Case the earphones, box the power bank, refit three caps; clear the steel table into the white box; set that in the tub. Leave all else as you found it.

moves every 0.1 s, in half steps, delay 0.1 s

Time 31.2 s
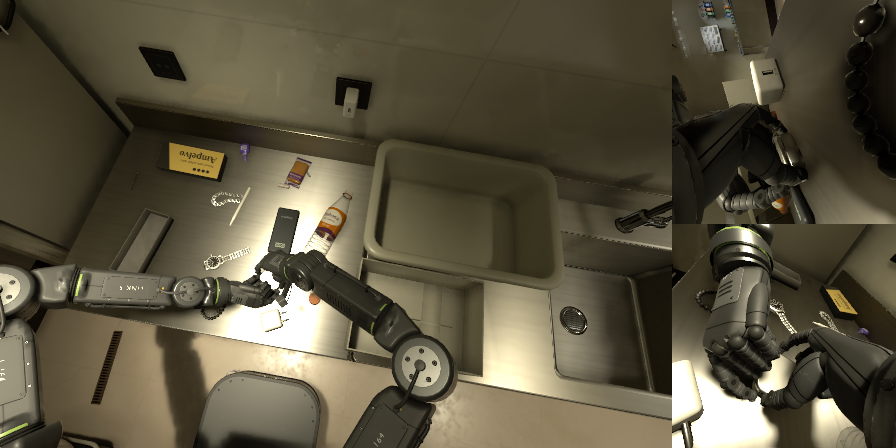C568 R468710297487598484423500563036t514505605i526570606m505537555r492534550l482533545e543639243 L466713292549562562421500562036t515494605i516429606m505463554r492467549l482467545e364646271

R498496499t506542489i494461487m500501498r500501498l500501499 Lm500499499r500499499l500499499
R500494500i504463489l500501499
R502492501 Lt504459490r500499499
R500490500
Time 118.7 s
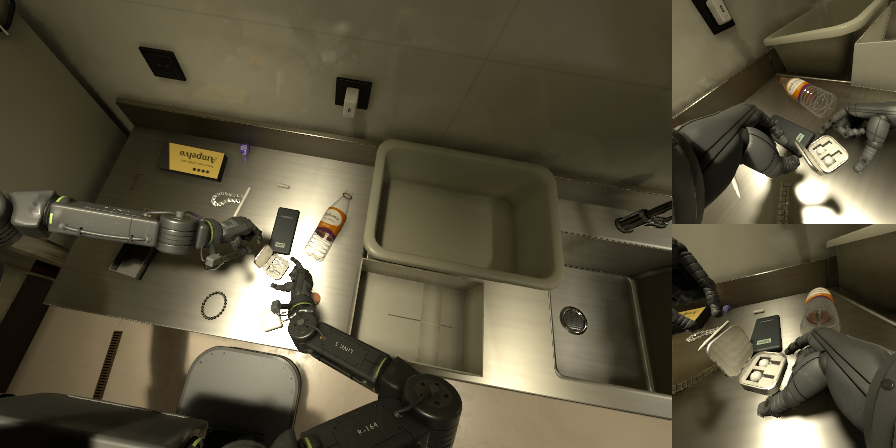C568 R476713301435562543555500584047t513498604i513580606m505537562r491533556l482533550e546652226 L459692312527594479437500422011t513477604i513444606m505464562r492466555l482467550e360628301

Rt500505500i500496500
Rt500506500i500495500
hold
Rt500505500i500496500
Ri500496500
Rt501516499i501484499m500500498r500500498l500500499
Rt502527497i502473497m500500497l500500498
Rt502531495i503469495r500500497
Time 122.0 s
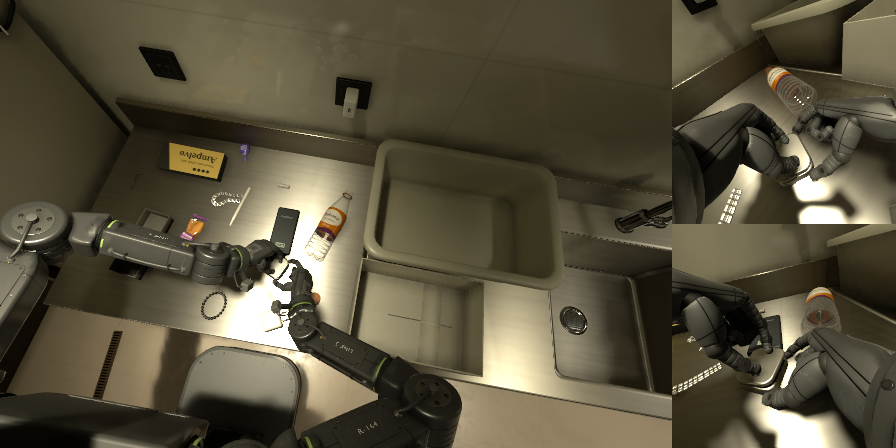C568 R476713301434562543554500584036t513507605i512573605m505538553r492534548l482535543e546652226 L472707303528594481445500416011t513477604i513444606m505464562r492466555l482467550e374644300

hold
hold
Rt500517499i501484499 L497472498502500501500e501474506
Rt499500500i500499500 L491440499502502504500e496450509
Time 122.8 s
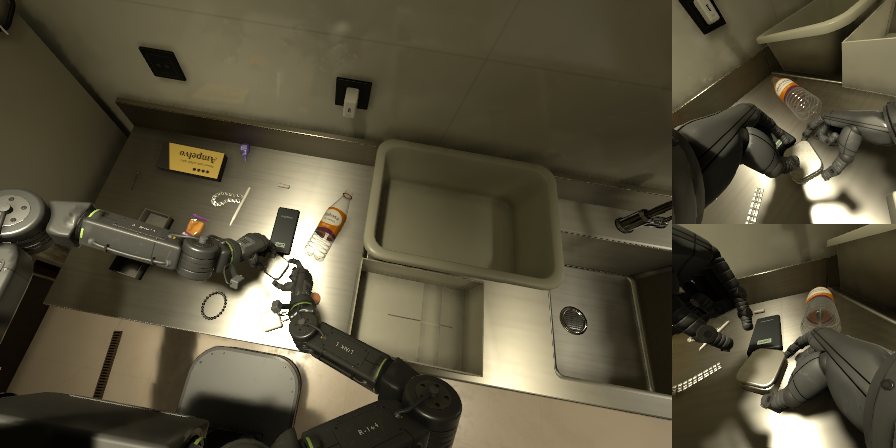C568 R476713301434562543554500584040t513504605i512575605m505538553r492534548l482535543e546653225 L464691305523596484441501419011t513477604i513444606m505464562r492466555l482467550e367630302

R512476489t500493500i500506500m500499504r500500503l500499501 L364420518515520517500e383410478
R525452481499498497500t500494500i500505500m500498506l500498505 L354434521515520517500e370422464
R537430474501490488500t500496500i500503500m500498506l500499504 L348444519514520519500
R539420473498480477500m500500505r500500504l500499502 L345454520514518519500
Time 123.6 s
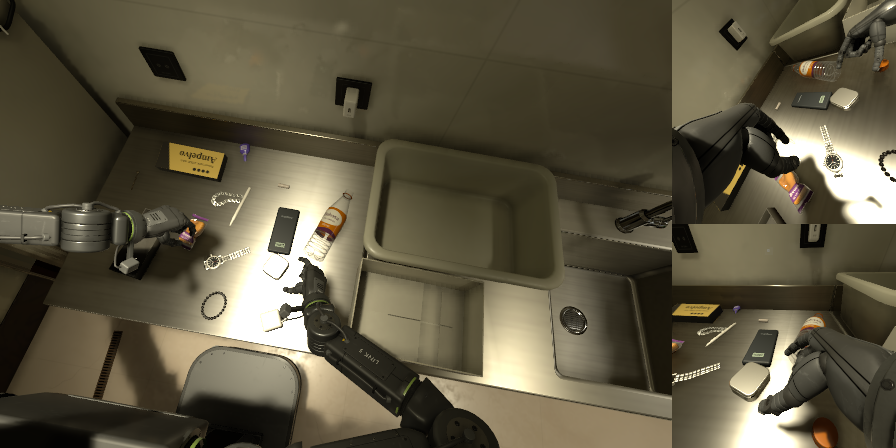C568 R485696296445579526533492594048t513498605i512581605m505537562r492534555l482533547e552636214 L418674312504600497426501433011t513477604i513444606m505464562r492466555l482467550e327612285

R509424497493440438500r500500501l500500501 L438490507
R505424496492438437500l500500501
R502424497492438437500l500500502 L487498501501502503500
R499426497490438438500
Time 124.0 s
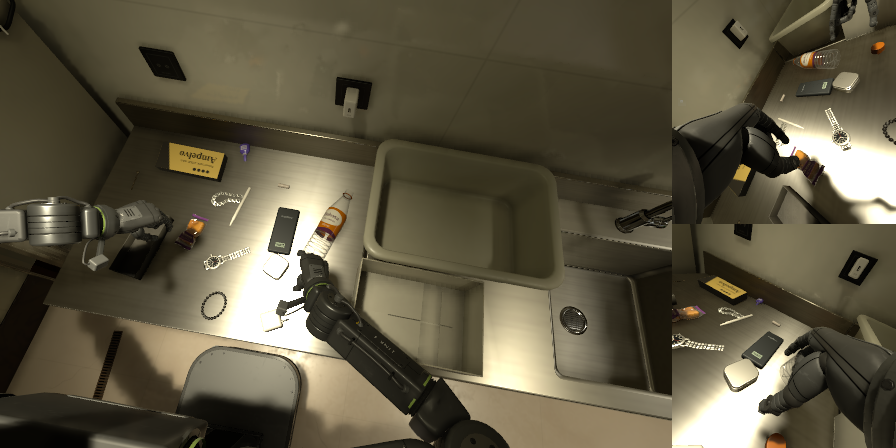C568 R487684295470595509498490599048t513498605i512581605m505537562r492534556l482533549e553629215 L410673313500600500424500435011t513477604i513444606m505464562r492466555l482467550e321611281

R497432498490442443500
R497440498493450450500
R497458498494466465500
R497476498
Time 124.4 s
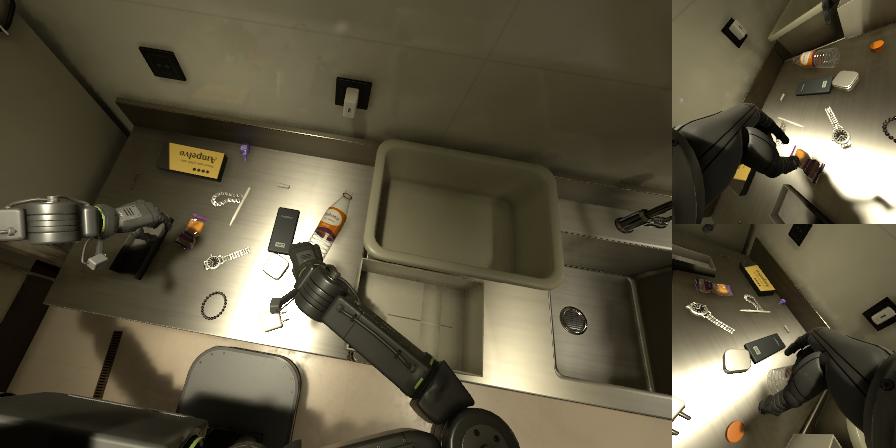C568 R488675295497600500468499595048t513498605i512581605m505537562r492534556l482533550e552625221 L410673313500600499424500435011t513477604i513444606m505464562r492466555l482467550e321611281

R498490499498492492500
L499498497
hold
hold
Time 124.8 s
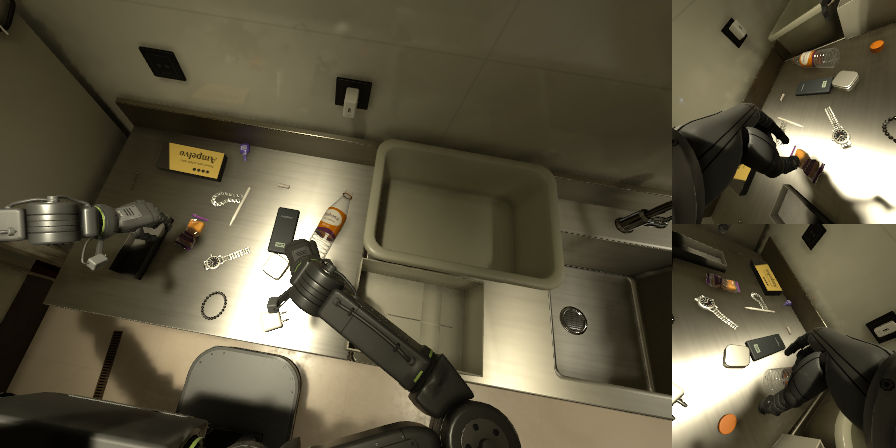C568 R488674295500600499465501594048t513498605i512581605m505537562r492534556l482533550e551624222 L410673313500600499424500435011t513477604i513444606m505464562r492466555l482467550e321611280

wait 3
R498500499
hold
hold
Rt500499500
Rt500497500i502503500m499500510r500499504l501499501
Rt500495500i503506500m499508527r499501521l501498512
Rt500493499i505507499m498532540r498523542l499509533
Rt500494499i504505499m499551532r497546541l495537539
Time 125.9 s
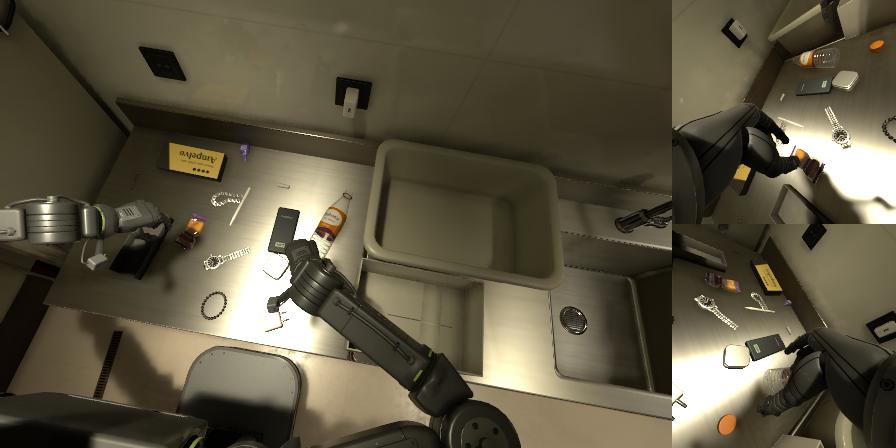C568 R488674295500600499465501594055t513494605i515585605m504539581r492532569l483531557e551624223 L410673313500600499424500435011t513477604i513444606m505464562r492466555l482467550e321611280

Rm499539516r499554524l493555523
Rm500524502r500533506l494542505
Rm500510499r500515499l499521495
Rr500507499l500508496
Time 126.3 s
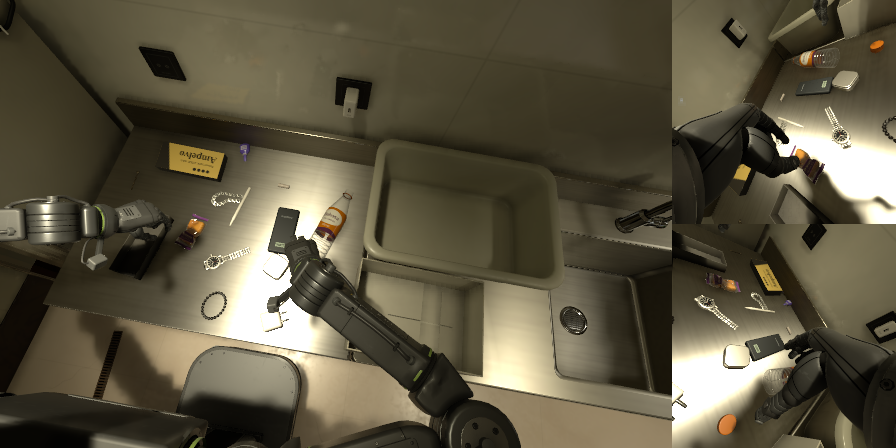C568 R488674295500600499465501594080t513490603i518589604m503583606r490583603l476579590e551624223 L410673313500600499424500435011t513477604i513444606m505464562r492466555l482467550e321611280

Rl501504498
R498500499t500503501i500497501m500497500r500499500l501500500
R496508514500490500500l500498501
R491518532500478500500r500497500l500499501
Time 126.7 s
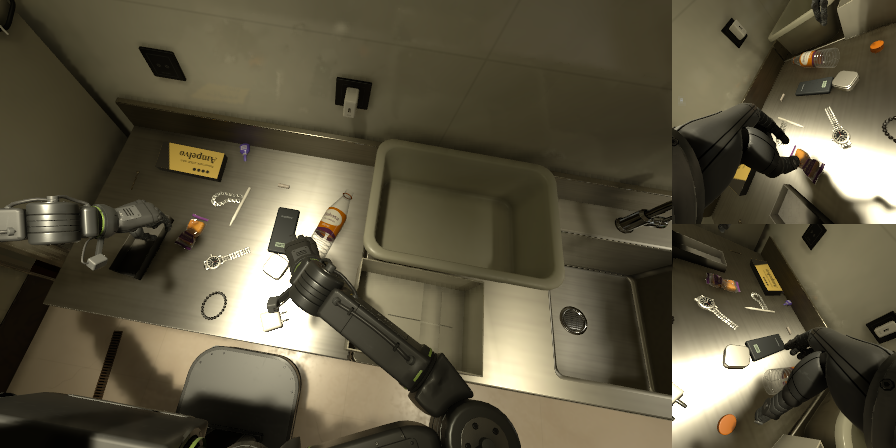C568 R488674295500600499465501594080t513490603i518588604m503589605r490589602l477586587e551624223 L410673313500600499424500435011t513477604i513444606m505464562r492466555l482467550e321611280

R485536562500460500500
R479550587502444501500e473502588 Le502498501
R474562608502434501500
R473566617502428501500
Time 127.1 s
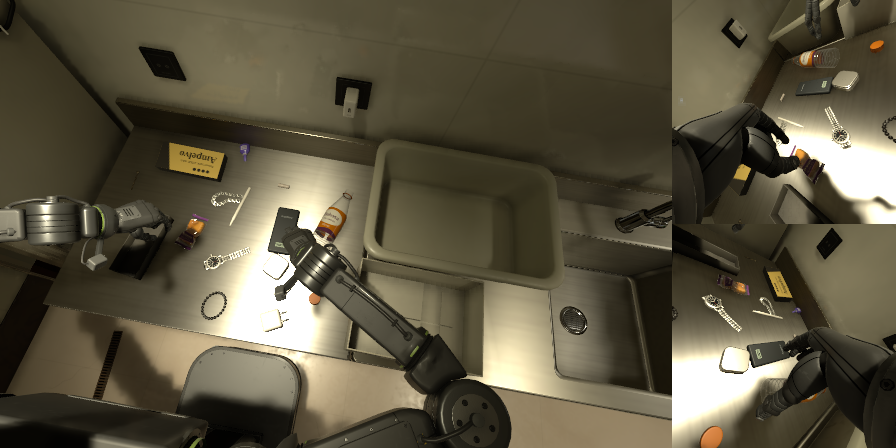C568 R486678303500600498448502586080t513493604i518586605m503586605r490586602l476585587e549625231 L410673313500600499424500435011t513477604i513444606m505464562r492466555l482467550e321611280

R474568622503424499500
R472568625504424501500
R471568623505424503500
R469566616505426503500
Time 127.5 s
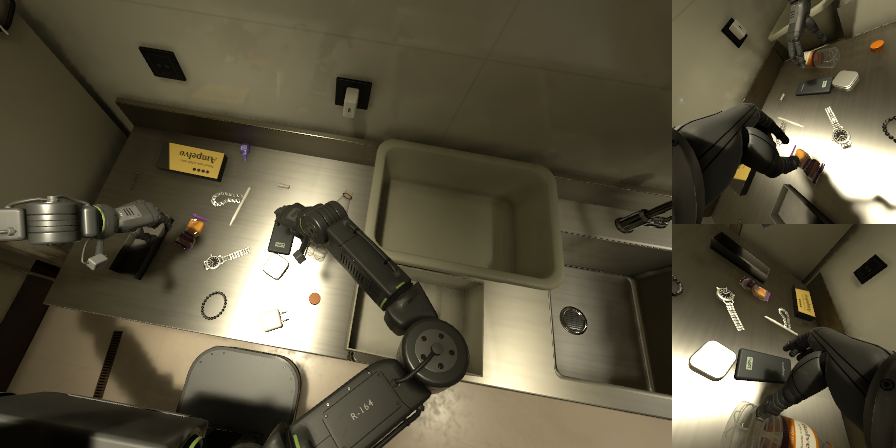C568 R482691325502600498416502553080t513493604i518586605m503586605r490586602l476585587e536632255 L410673313500600499424500435011t513477604i513444606m505464562r492466555l482467550e321611280

R472558597502436504500
R475546574503450502500
R482528546503468502500
hold
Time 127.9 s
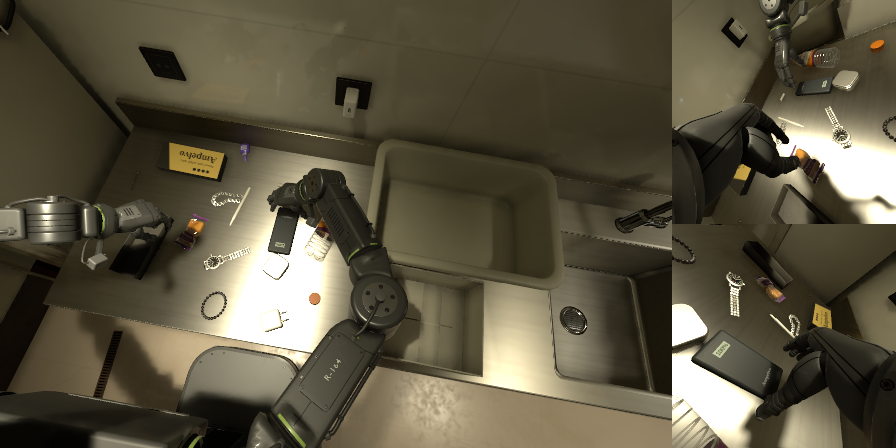C568 R478699340500600499403501525080t513493604i518586605m503586605r490586602l476585587e522640268 L410673314500600499424500435011t513477604i513444606m505464562r492466555l482467550e321611280

R496504507502492501500
hold
hold
hold
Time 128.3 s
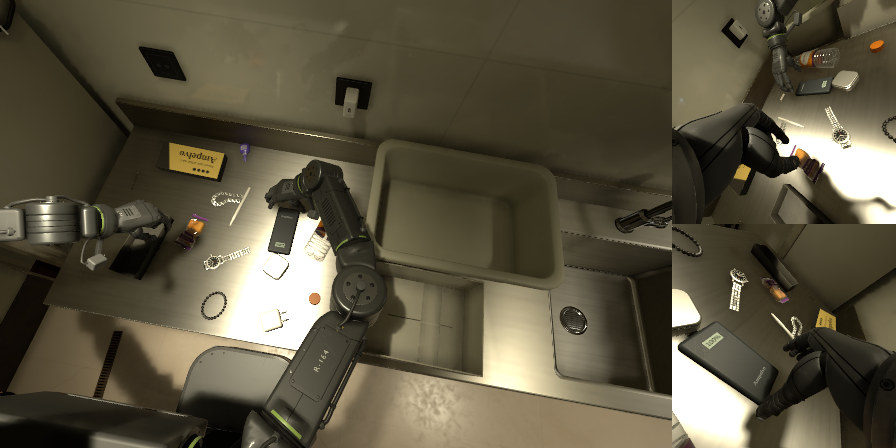C568 R477701343500600500401500517080t513493604i518586605m503586605r490586602l476585587e516642271 L410673313500600499424500435011t513477604i513444606m505464562r492466555l482467550e321611280

R499520487
R498542477501502498500
R499560476e504526491
R499562483e493528496
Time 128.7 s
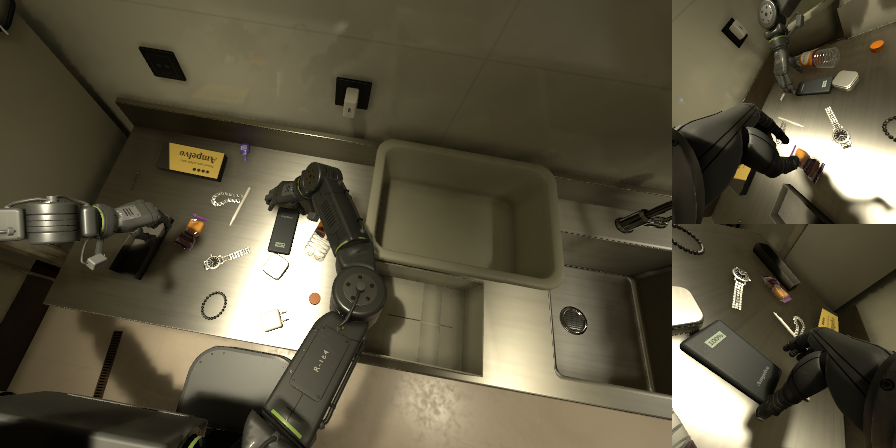C568 R477705341500600500402500517080t513493604i518586605m503586605r490586602l476585587e518644270 L410673313500600499424500435011t513477604i513444606m505464562r492466555l482467550e321611280

R499546490e489520502
hold
hold
hold
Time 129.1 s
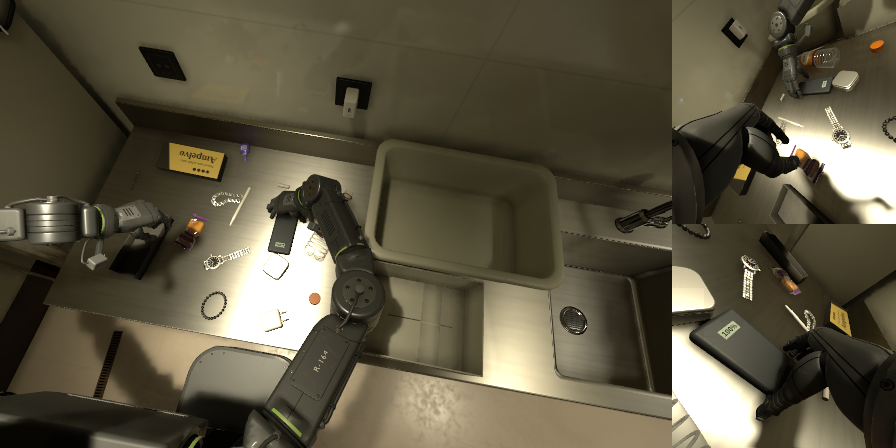C568 R477712340500600500402500518080t513493604i518586605m503586605r490586602l476585587e517646270 L410673313500600499424500435011t513477604i513444606m505464562r492466555l482467550e321611280

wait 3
R501498498
hold
hold
Rt500503500i500497500m500498500r500498500l500498501
Rt500506500i500495500m500496500r500496500l500496502
Ri500495500m500496500r500496500
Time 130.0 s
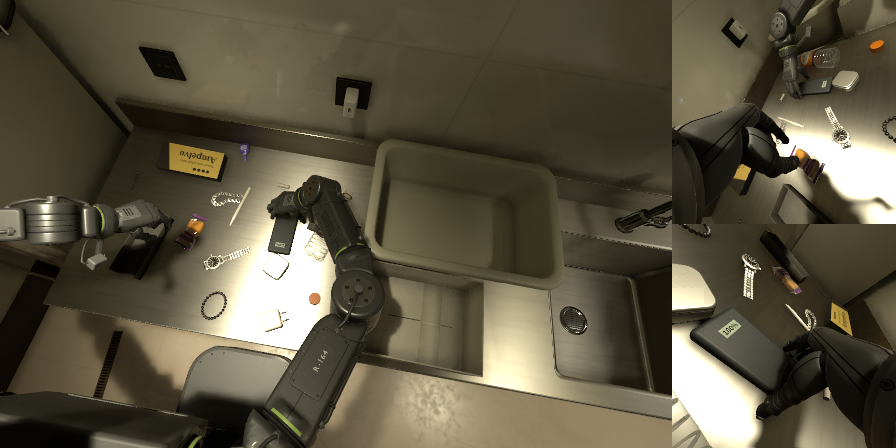C568 R477713340500600500402500518075t513496605i518583605m503584605r490584602l476583588e517647270 L410673313500600499424500435011t513477604i513444606m505464562r492466555l482467550e321611280

Rt500505500i500496500m500495500r500496500
Rt500505500i500495500m500495500r500496500l500497501
Rt500506500i499500500m500495500r500496500l500497501
Rt500505500i500501500m500495500r500496500
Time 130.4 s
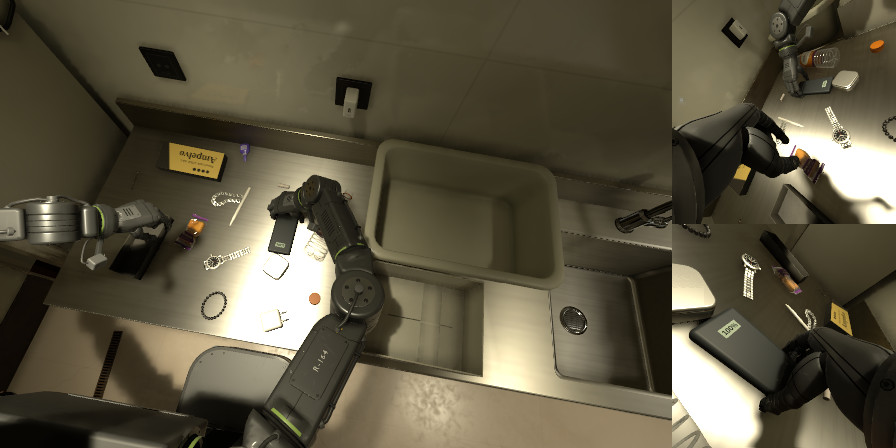C568 R477713340500600500402500518063t513502604i518578605m503578605r490579602l477579590e517647270 L410673313500600499424500435011t513477604i513444606m505464562r492466555l482467550e321611280

Rt500505500i500502500m500495500r500496500l500495502
Rt500507500i500495500m500498499r500495500
Rt500522498i500487500m500495499
Rt502536494i500480500m500491499r500496500
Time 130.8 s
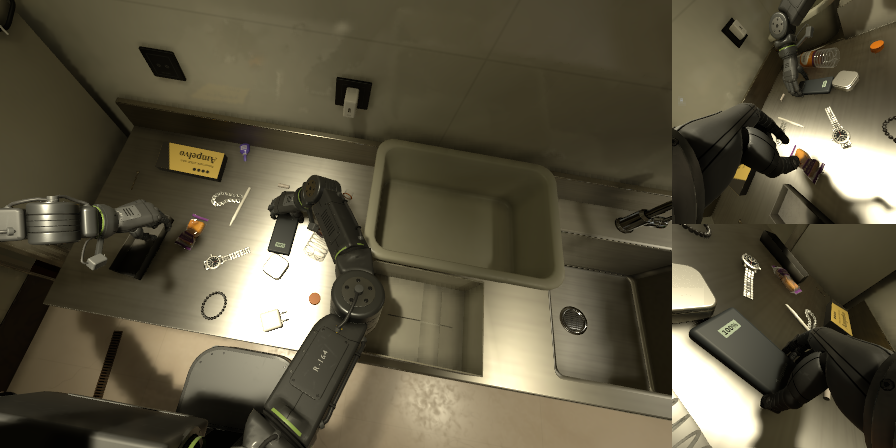C568 R477713340500600500402500518060t513504604i517577605m503577605r490576602l476575592e517647270 L410673313500600499424500435011t513477604i513444606m505464562r492466555l482467550e321611280

Rt502539492i500481500m500489500r500495500
Rt502539491i500479499m500487499
Rr500494500l500498500
Ri499478498
hold
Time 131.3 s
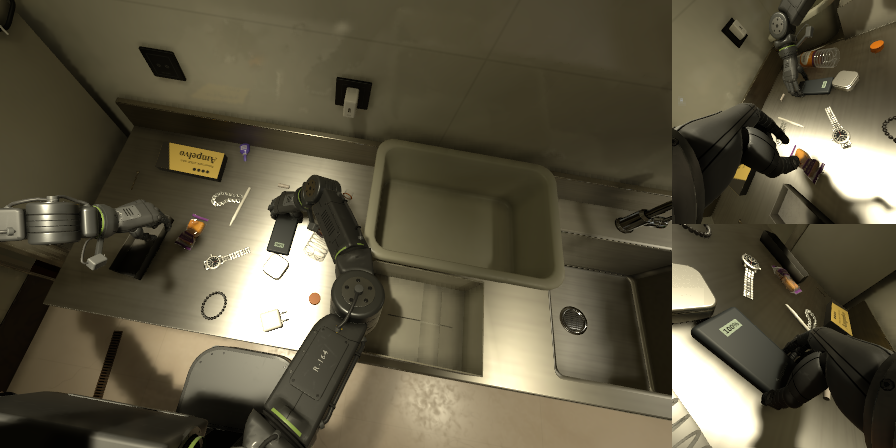C568 R477713340500600500402500518058t514506605i517577605m503577605r489577602l477572592e517646270 L410673313500600499424500435011t513477604i513444606m505464562r492466555l482467550e321611280

hold
hold
L479486496500494500500
L454470493500488500500
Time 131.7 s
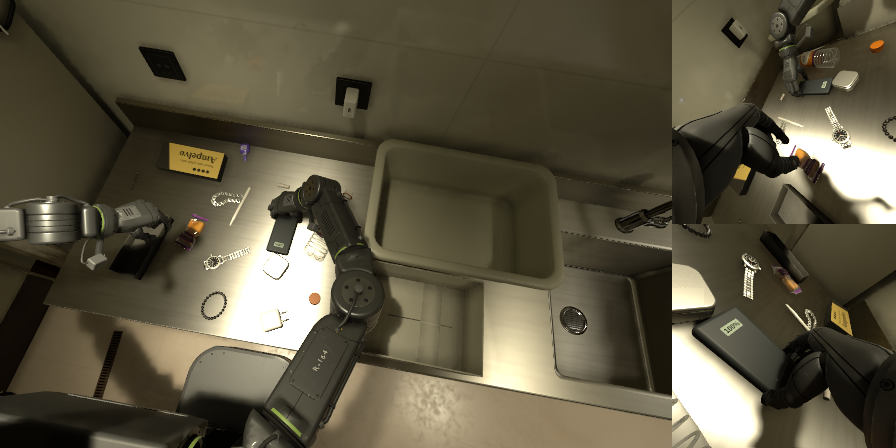C568 R477713340500600500402500518058t514506605i517577605m503577605r489576602l477572592e517646270 L409673313500600499424500435011t513477604i513444606m505464562r492466555l482467550e320611280

L422452491502480501500
Rt500538490m501486498r501494500 L401440490502476501500
L403442491502476501500
L420450490500480500500
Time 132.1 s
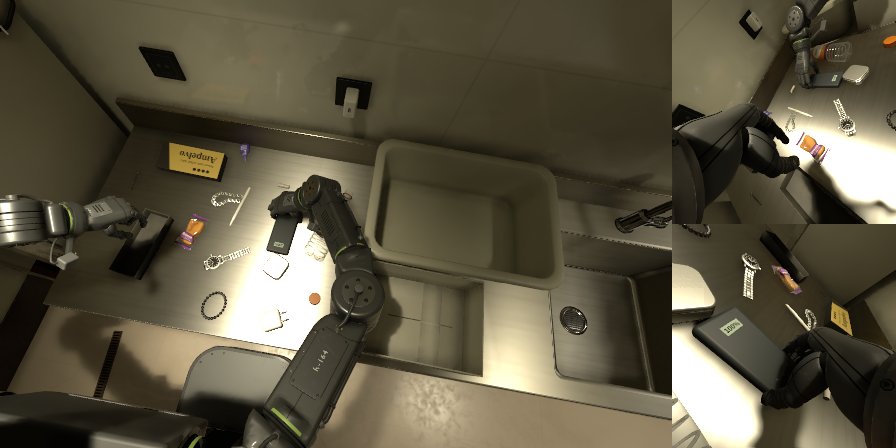C568 R477713340500600500402500518058t514506605i517577605m503577605r489576602l477572592e517646270 L398666312500600500431500428011t513477604i513444606m505464562r492466555l482467550e313612272

L450468493
L474482495
hold
hold
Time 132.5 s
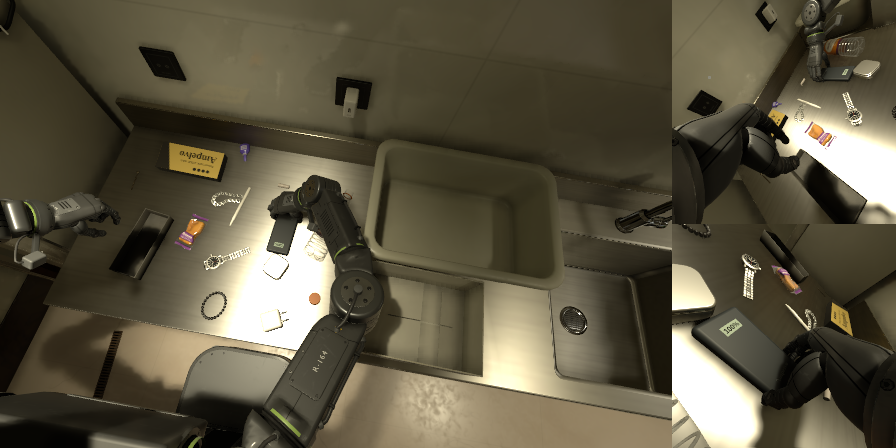C568 R477713340500600500402500518058t514506605i517577605m503577605r489576602l477572592e517647270 L389661312500600500436500423011t513477604i513444606m505464562r492466555l482467550e306615262

R502498497500500500500
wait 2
Rt499538490i501478499
hold
L504498498
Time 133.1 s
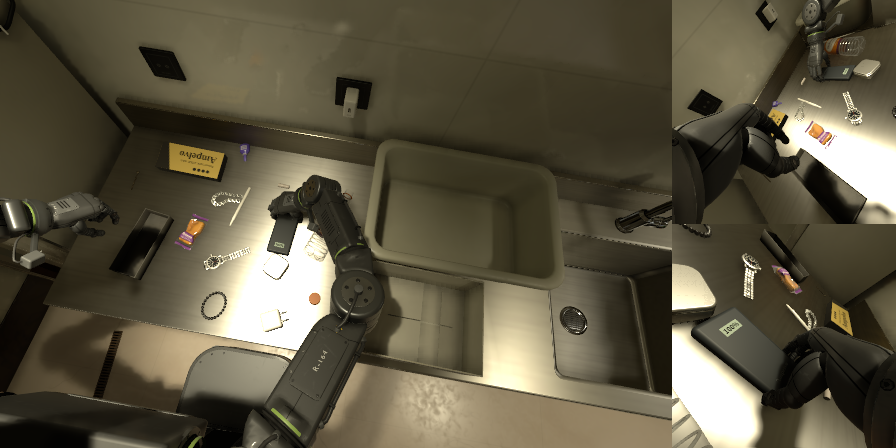C568 R477713340501600500402501518058t513506605i518577605m503577605r490577602l477572592e517646270 L389661312500600500436500423011t513477604i513444606m505464562r492466555l482467550e306615262

hold
hold
hold
hold
R499466497 L501502524503494499500
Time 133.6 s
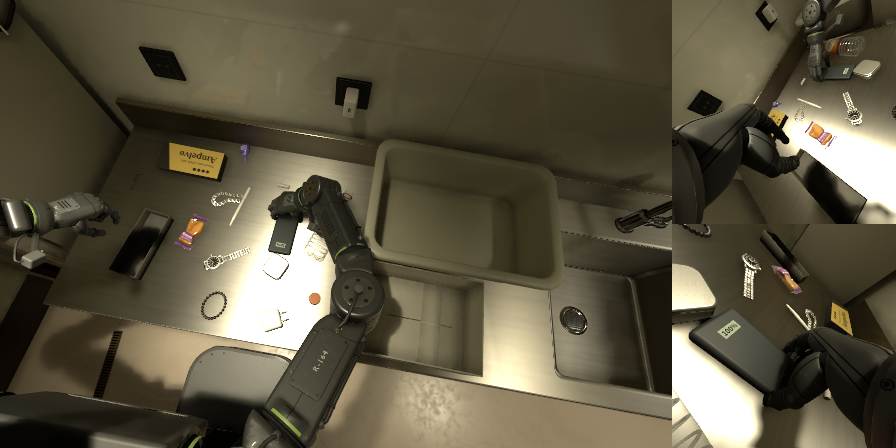C568 R477713340500600500402500518058t512506605i518576605m504577605r490577602l477572592e517646270 L389661312500600500436500423011t513477604i513444606m505464562r492466555l482467550e306615262

R493434496 L498506557504486498500e519482525
R470408495503502502500 L500510598507478497500e531482544
R440402489509502504500t503539490i499479498 L499514629509472497500e543480558
R400414484513504506500 L497516649512468496500e554484567
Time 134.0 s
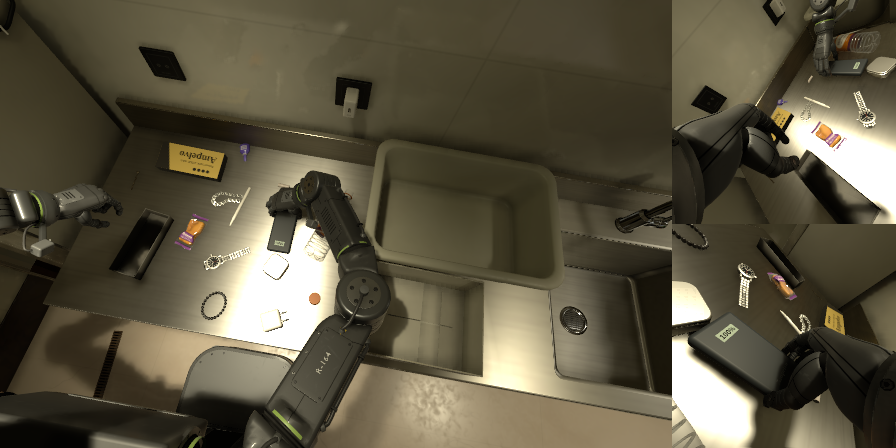C568 R474703340500600501402500518058t511506605i518576606m504576605r490577602l477572592e520641269 L389662322501600502442502418011t513477604i513444606m505464562r492466555l482467550e310612268

R370432479513504506500 L498518659513466494500
R348452476514504507500e477470521 L497516664515464496500
R336468473514504507500e456476533 L497516664515464496500
R331478472516504508500e443480539 L498516662515464496500
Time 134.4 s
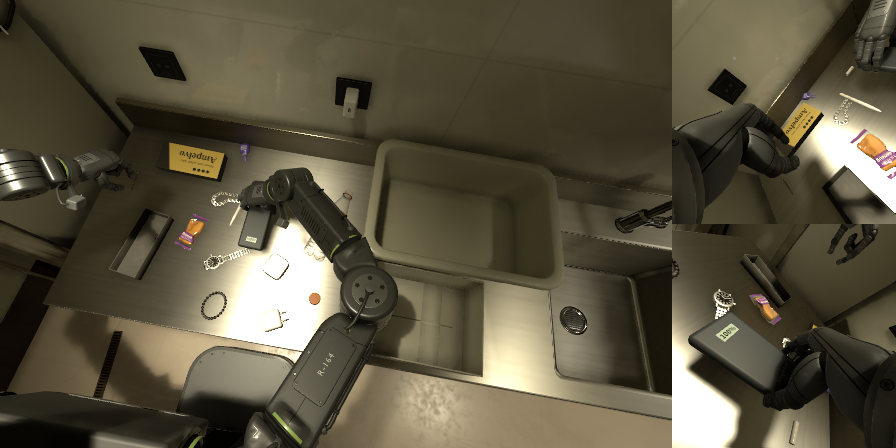C568 R454693337498600509402496521058t512506605i518576605m503576605r490577602l477572592e518635271 L389665348502600508459508409011t513477604i513444606m505464562r492466555l482467550e320611279

R331486472515504510500t504539490m500487499e432482541 L497516656515466496500
R331494472515504510500e418480544 L498514633512470496500
R330498471516504508500e402478546 L499510603511476498500
R330502471514504507500e389476544 L500504565
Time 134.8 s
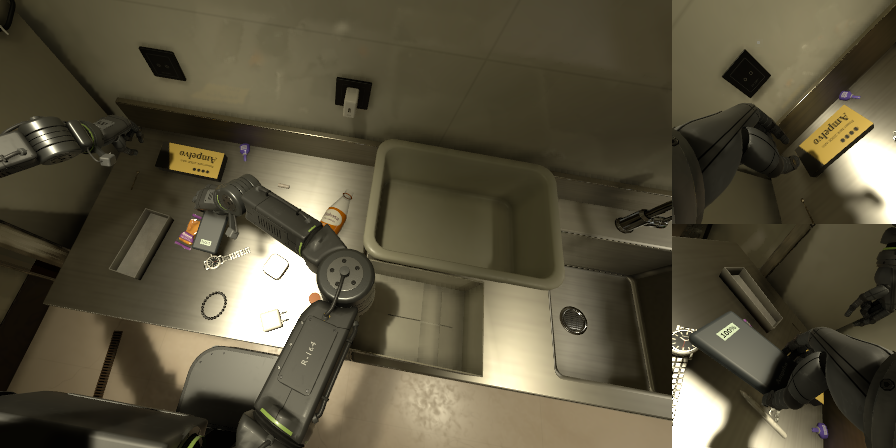C568 R427691334494598518403490523058t513506605i518576605m503576605r490576602l477572592e506631278 L388668372503599514476514404011t513477604i513444606m505464562r492466555l482467550e332612289

R330504471516504508500 L501500532506492499500
R330508471516504508500
R336508473516504508500
R361508475513502506500e398550509
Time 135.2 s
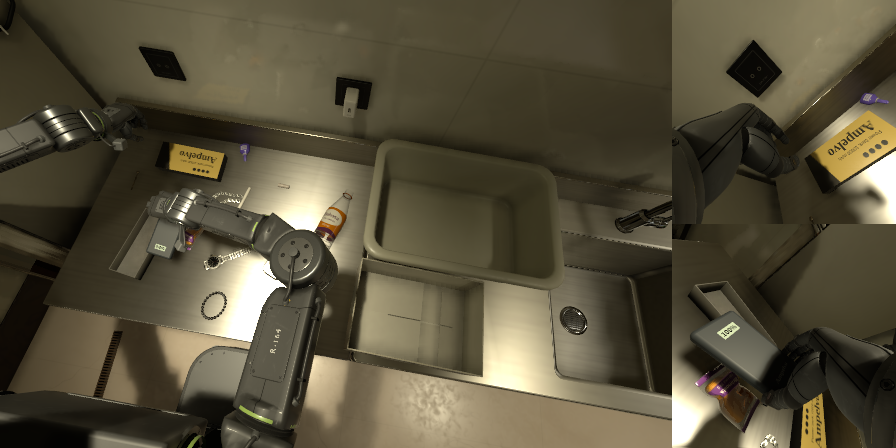C568 R399692330491596526404485524058t514506605i517576605m503576605r490576602l477572592e487630284 L388668378503599516480516403011t513477604i513444606m505464562r492466555l482467550e335613291

R391506480511502505500e421564500
R434504487507502504500
R467502495
hold
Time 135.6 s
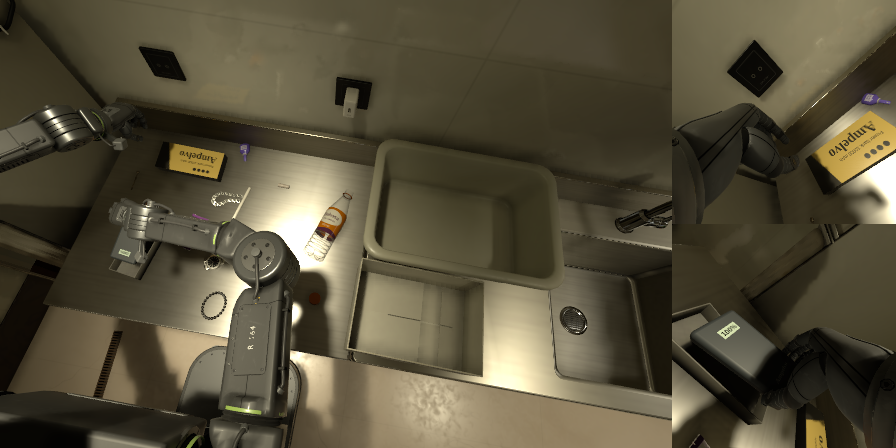C568 R382694328490594531405482524058t514506605i517576605m503576605r490576602l477572592e477638284 L388668378503599517480517403011t513477604i513444606m505464562r492466555l482467550e335613291

hold
R501498496
hold
hold
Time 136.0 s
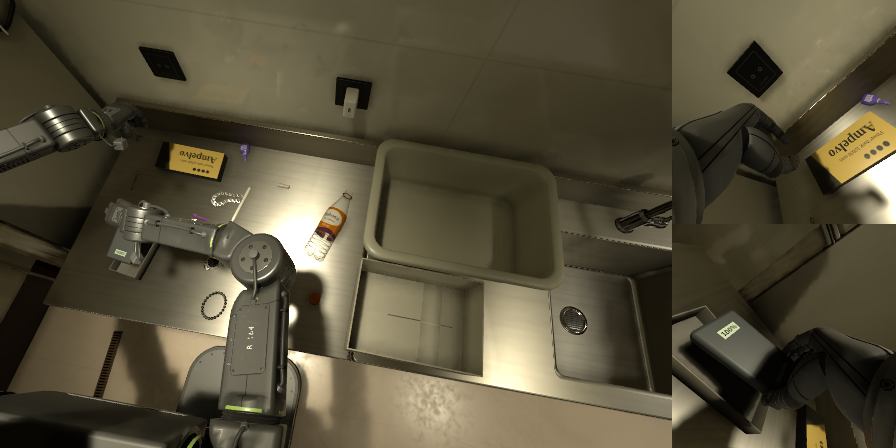C568 R381694328489594532405481524058t514506605i517576605m503576605r490576602l477572592e476638284 L388668378503599517480517403011t513477604i513444606m505464562r492466555l482467550e335613291

R505508496493494503500e498514499
R508518498488490504500e501526496
R511524498488490504500e502534494
R511524495492494502500e502532494
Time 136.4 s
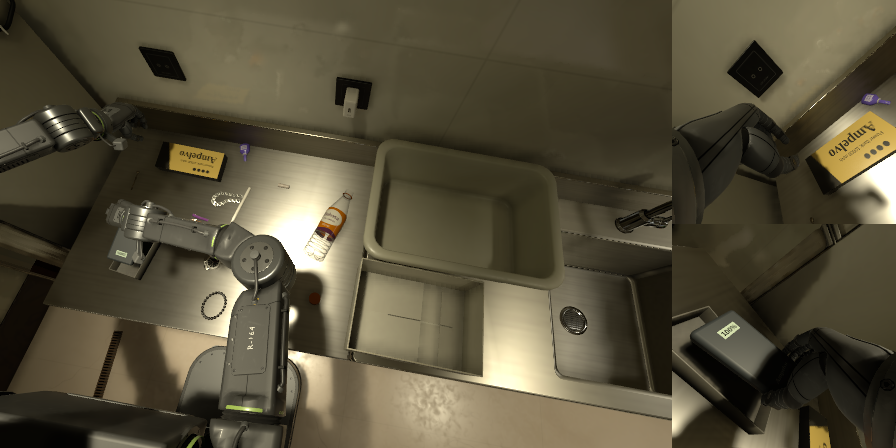C568 R382696328487595528404481522058t514506605i517576605m503576605r490576602l477572592e477641283 L388668378503599517480517403011t513477604i513444606m505464562r492466555l482467550e335613291

R512522493496498499500t501539490m501487499r500494500e502532494
R509522494496500495500e497528493
R505522496496504488500e482526495
R499524497494506479500e466524494
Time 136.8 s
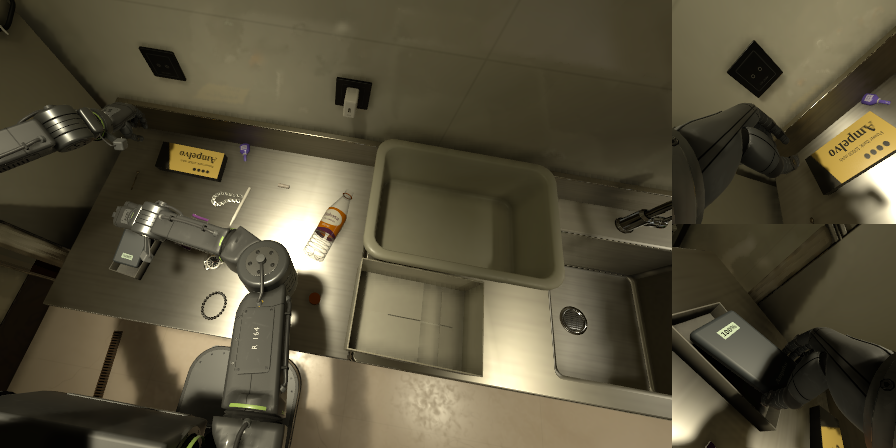C568 R383700327488596524404483521058t514506605i518576605m504576605r490576602l477572592e477646282 L388668378503599517480517403011t513477604i513444606m505464562r492466555l482467550e335613291

R494524498492508473500e453522491
R494522498490508472500e442520493
R495514497493506478500
hold
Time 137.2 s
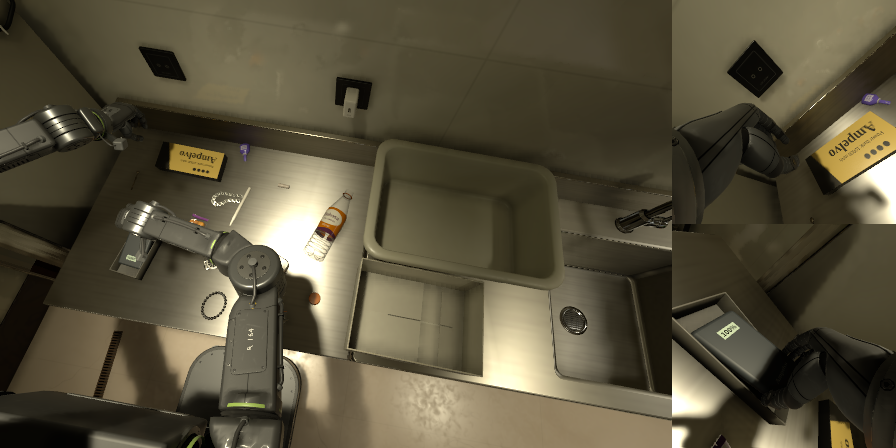C568 R383704327503598520403497525058t514506605i518576605m504576605r490576602l477572592e469649281 L388668378503599517480517403011t513477604i513444606m505464562r492466555l482467550e335613291

hold
R502498497
hold
R501498498
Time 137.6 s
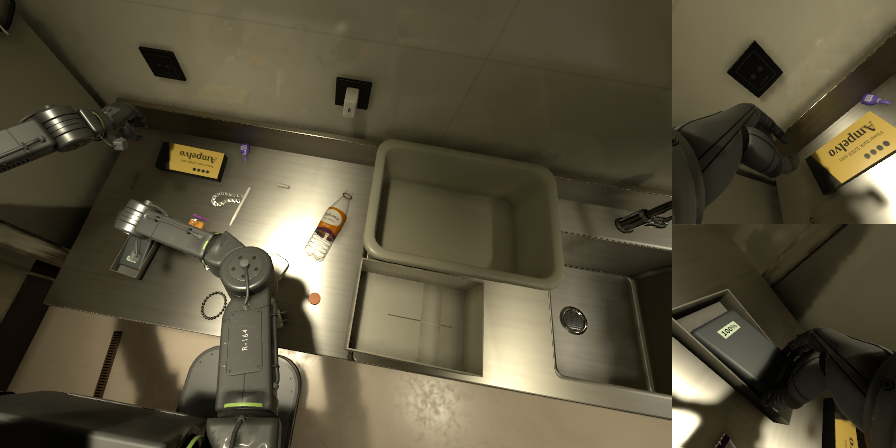C568 R383705327506598519403501526058t514506605i518576605m504576605r490576602l477572592e468649281 L388668378503599517480517403011t513477604i513444606m505464562r492466555l482467550e335613291

hold
Rt500539490
hold
Lt499506501i499491500m500499503r500500501
Lt499522502i499473498m499489521r500501510l501501505
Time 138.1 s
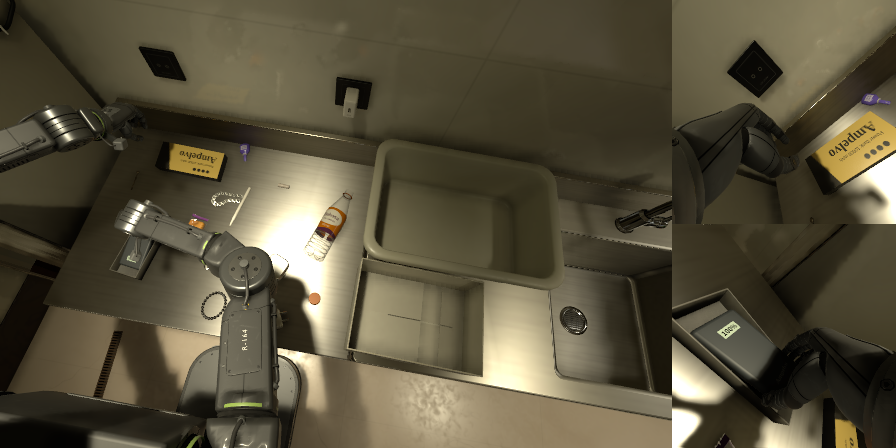C568 R383705327506598519403501526058t513506605i518576605m504576605r490576602l477572592e468649281 L388668378503599517480517403012t513478604i513443606m505464563r492466555l482467550e335613291

Lt498540494i503457490m497460534r497480535l499496524
Lt499544486i504460487m497435526r496443539l495467538
Lt500532485i503472487m499437508r498430523l490434520
Lt502518488i503485491r499445502l492435499
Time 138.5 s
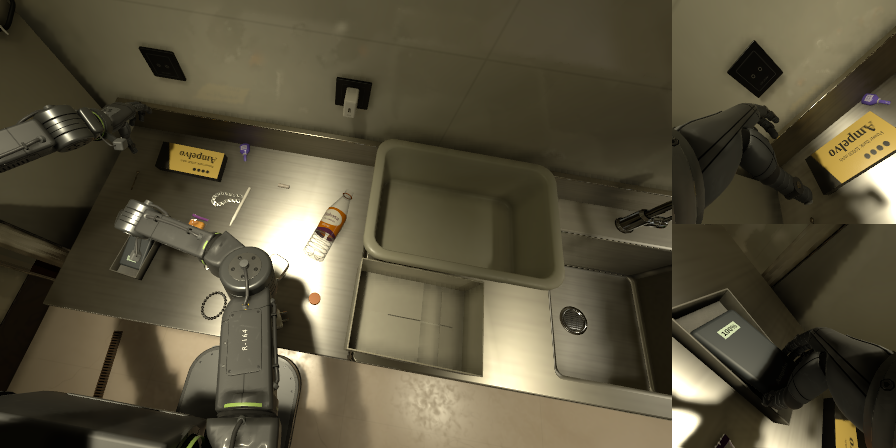C568 R383705327506598519403501526058t513506605i518576605m504576605r490576602l477572592e468649281 L388668378503599517480517403081t511519598i515400596m503416598r488434597l476454584e335613291

Lm501484494r502471490l499458482
Lt501503497r501487493l502488490
R502498497t500530494i499484499m501490499r500495500 Lt500498501i501504503m500503502r501501502l503503503
Rt500510500i500495501m500497500r500498500 Lt500491507i500510508m500509507r500511508l503507507
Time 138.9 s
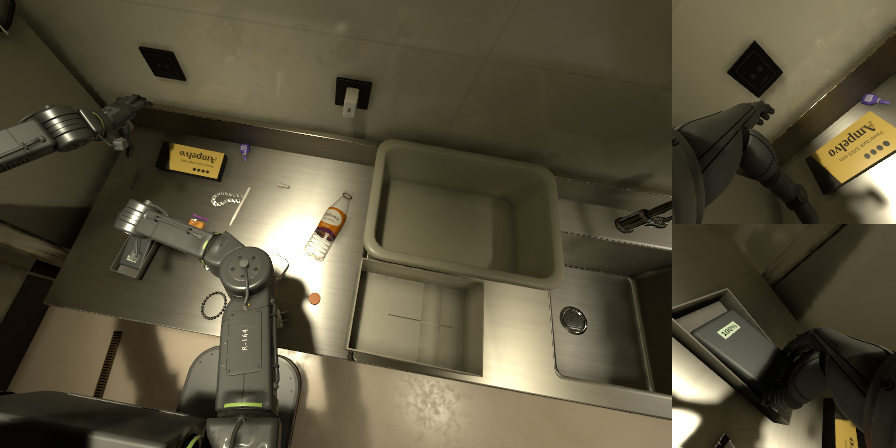C568 R383705327506598519403501526058t513506605i517576605m504576605r490576602l477572592e468649281 L388668378503599517480517403081t513531590i518391590m503391592r490391590l475399574e335613291

Rt500499500i500501500m500501500r500501500 Lt500489509i500513509m500512509r500512509l502507507
Rt500499500i500501500r500502500l500502500 Lt500490507i500509506m500510507r500505504
Rt500499500i500502500m500502500r500502500l500503500 Lt500494504i500506503m500505503r500503502
Rt500499500i500502500m500503500r500503500 Lt500499501i500501500m500501500
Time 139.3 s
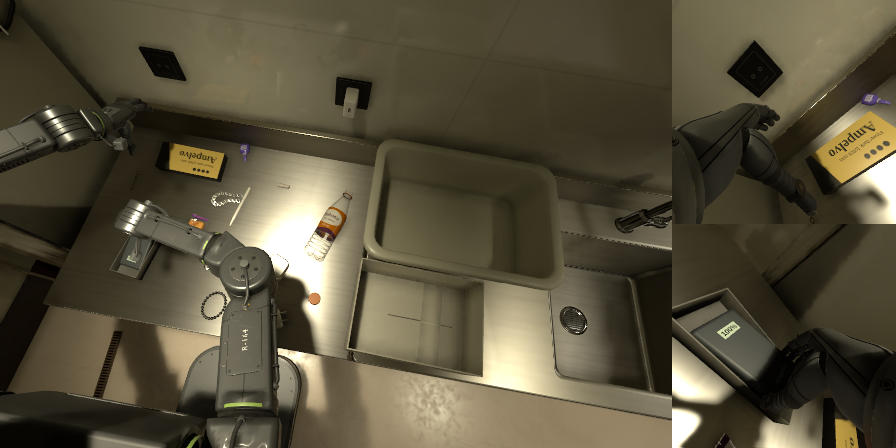C568 R383705327506598519403501526062t513503605i517578605m504578605r490578602l476574592e468649281 L388668378503599517480517403081t513519599i517403599m503403601r490402598l477406581e335613291

Rt500494499i500506500m500506500r500506500l500505498 Lt500501499i500503502m500502501
Rt500489499i500510499m500510500r500509500l500509496 Lt500503498i500501501m500501501
Rt500491500i500507499m500507500l500508497 Lt500498501i500499500m500499500
Rt500496500i500502500m500503500r500502500l500507497 Lt500494503i500501500m500501500
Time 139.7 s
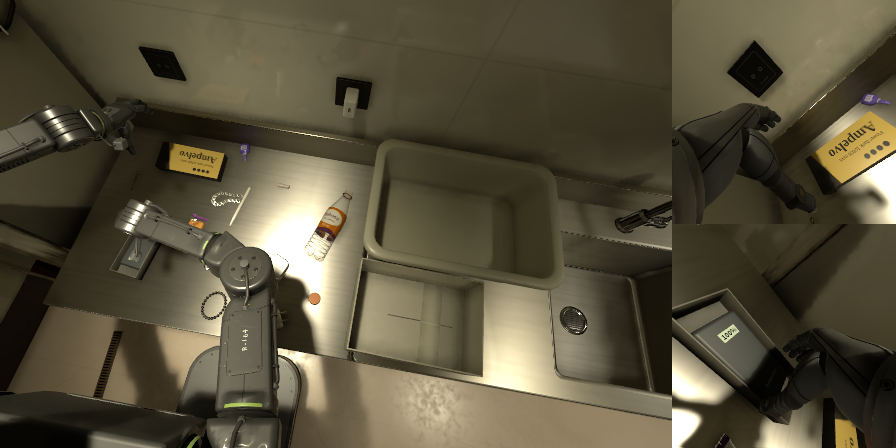C568 R383705327506598519403501526078t513496604i517587605m504586606r489585602l477579590e468649281 L388668378503599517480517403081t513520598i517405600m503404601r490403598l477406581e335613291

Ri500497501m500498500r500498500 Lt500499500i500500501m500500501
Ri500496501m500497500 Lt500498500i500501501m500501501
Lt500493502i500505502m500503501
Ri500499500 Lt500501500i501500500m500501500
